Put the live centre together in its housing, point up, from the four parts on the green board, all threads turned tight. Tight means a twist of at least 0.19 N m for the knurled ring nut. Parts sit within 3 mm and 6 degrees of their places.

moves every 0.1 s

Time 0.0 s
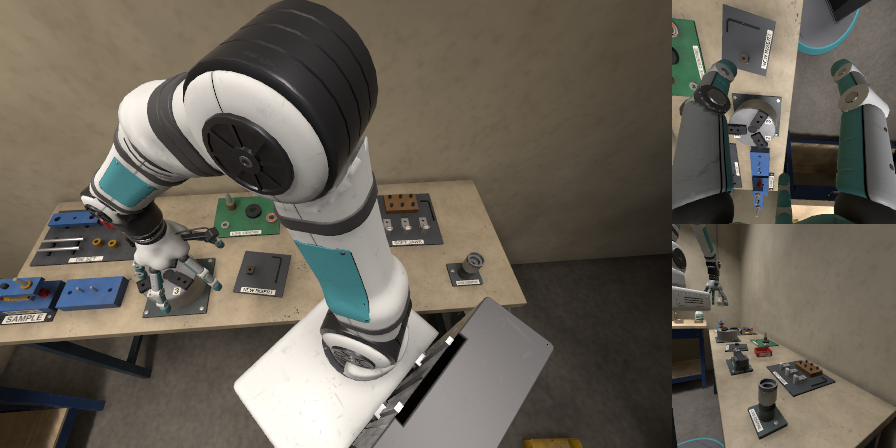C556 R417655325500600500428500430158t500410647i585472647m553573647r447573647l415472647e494532293

R502499500
R502502500
R501508500e500509500
R501516500e500518500
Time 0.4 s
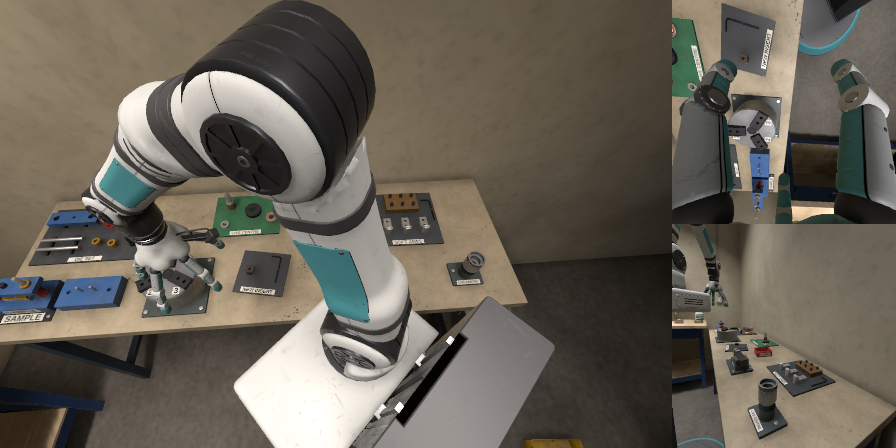C556 R417655325500600500428500430158t500410647i585472647m553573647r447573647l415472647e493531293

R501522500e499522500
R501524500e498521501
R502523500e498521501
R502520500e500520500
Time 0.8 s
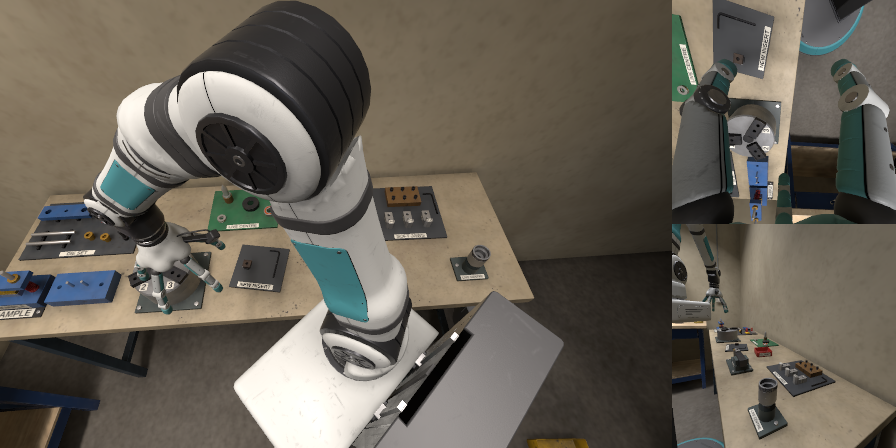C556 R417657325500600500428500430158t500410647i585472647m553573647r447573647l415472647e492531294

R502519500e500520500
R501518500e501520500
R501513500e504520498
R501505500e504512498
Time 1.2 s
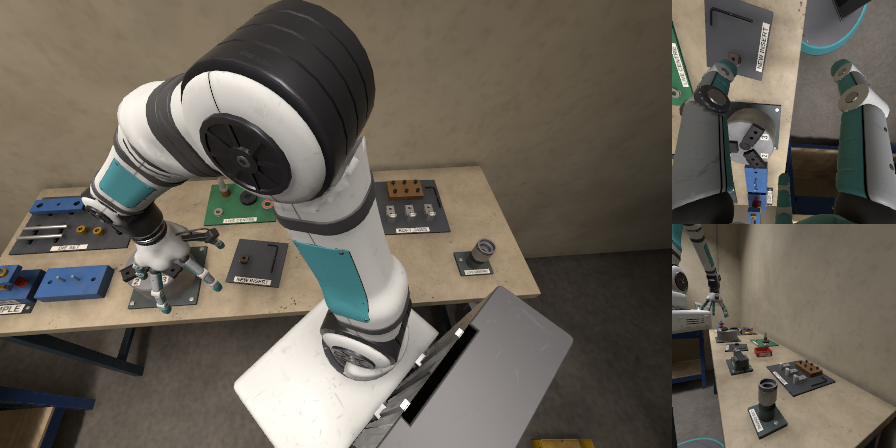C556 R417655325500600500428500430158t500410647i585472647m553573647r447573647l415472647e493531293

R502500500
hold
hold
hold
R500500506501499501500t500502500i498501500m499499500r501499500l502501500
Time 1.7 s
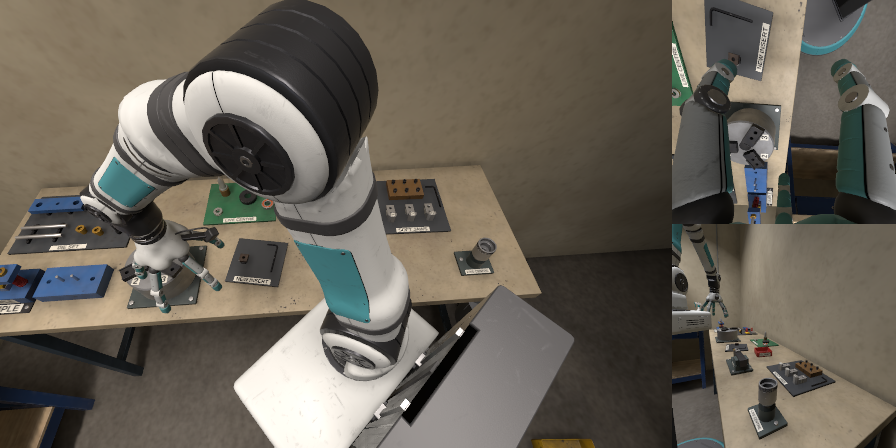C556 R417655325500600500428500430158t500410647i585472647m553573647r447573647l415472647e494532293

R497499513501498503500t500505500i495502500m497496500r503496500l505502500
R493499523502497505500t500508500i492503500m495493500r505493500l508503500
R490500534504495507500t500510500i491503500m494492500r506492500l509503500
R488500543506494508500t500510500i491503500m494492500r506492500l509503500
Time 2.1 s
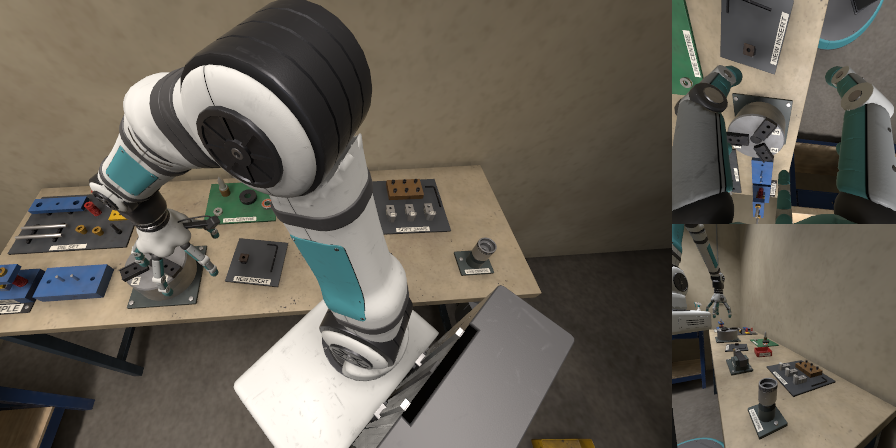C556 R414655335493600503432498427146t500419647i577475647m547565647r453565647l423475647e492533296

R487499548507493509500t500507500i490503500m494492500r506492500l509503500
R489499550509493509500t500506500i490503500m494491500r506491500l510503500
R492499551510493508500t500505500i490503500m494491500r506491500l510503500
R495499552510493507500t500506500i490503500m494491500r506491500l510503500
